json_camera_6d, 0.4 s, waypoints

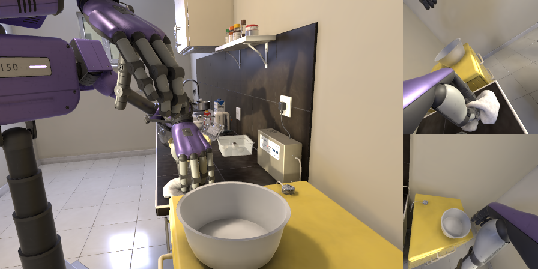R -130 -74 613, 4 97 24, 81 11 -57, 168, tips 26 -18 216, 37 182 218, 7 183 219, -22 184 213, -49 181 180. L -59 197 991, 5 97 25, -34 -22 92, 14, tips 26 -53 218, 38 -89 220, 7 -97 219, -22 -89 213, -49 -155 191. Camera 1367, -4 -97 -25
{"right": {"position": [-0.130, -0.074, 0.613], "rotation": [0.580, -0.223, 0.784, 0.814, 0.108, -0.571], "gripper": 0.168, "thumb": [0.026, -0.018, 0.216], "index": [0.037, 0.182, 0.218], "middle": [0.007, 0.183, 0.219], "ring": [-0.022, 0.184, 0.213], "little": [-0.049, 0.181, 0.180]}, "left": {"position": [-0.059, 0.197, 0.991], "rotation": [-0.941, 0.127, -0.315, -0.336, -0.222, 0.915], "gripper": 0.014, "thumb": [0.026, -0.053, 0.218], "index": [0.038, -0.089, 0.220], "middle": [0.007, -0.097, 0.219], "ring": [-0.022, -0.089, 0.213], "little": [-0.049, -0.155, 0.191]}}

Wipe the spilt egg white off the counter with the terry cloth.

{"right": {"position": [-0.129, -0.074, 0.614], "rotation": [0.580, -0.223, 0.784, 0.814, 0.108, -0.571], "gripper": 0.168, "thumb": [0.026, -0.018, 0.216], "index": [0.037, 0.182, 0.218], "middle": [0.007, 0.183, 0.219], "ring": [-0.022, 0.184, 0.213], "little": [-0.049, 0.181, 0.180]}, "left": {"position": [-0.049, 0.198, 0.994], "rotation": [-0.943, 0.122, -0.311, -0.331, -0.219, 0.918], "gripper": 0.000, "thumb": [0.029, -0.082, 0.208], "index": [0.035, -0.073, 0.214], "middle": [0.008, -0.090, 0.216], "ring": [-0.022, -0.089, 0.213], "little": [-0.048, -0.156, 0.192]}}
